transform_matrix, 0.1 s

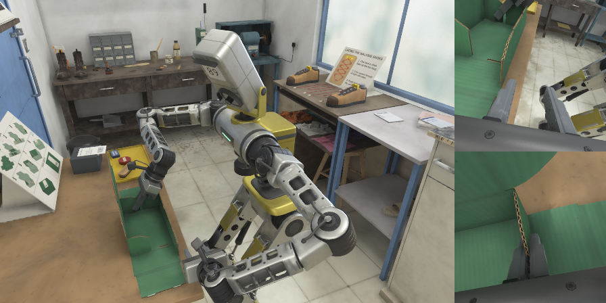R 451 -39 858, 59 0 -81, 0 -100 0, 2. L 323 260 868, 1 -94 -34, -100 -2 0, 39. Base. Camera 488 925 1563, -33 -81 -48, -92 39 -1
right matrix: 0.808 0.002 0.589 0.451 0.002 -1.000 0.001 -0.039 0.589 0.000 -0.808 0.858; gripper: 0.002
left matrix: 0.009 -1.000 0.014 0.323 -0.340 -0.016 -0.940 0.260 0.940 0.003 -0.340 0.868; gripper: 0.039
base: 0.000 0.000 0.000

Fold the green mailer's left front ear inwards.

right matrix: 0.808 0.003 0.590 0.451 0.002 -1.000 0.002 -0.039 0.590 0.000 -0.808 0.858; gripper: 0.000
left matrix: 0.006 -1.000 0.015 0.319 -0.366 -0.016 -0.930 0.241 0.931 0.000 -0.366 0.861
